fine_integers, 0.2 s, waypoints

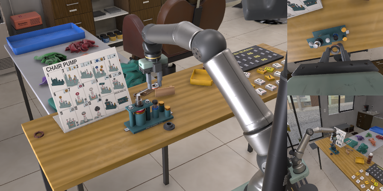R 637 47 184, 0 -1 -100, -11 -99 1, 34. Base. Camera -428 675 861, 76 -41 -51, -50 -86 -6
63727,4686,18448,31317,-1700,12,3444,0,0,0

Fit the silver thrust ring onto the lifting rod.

64578,9274,18535,31443,-545,-31,2454,-1,-23,0
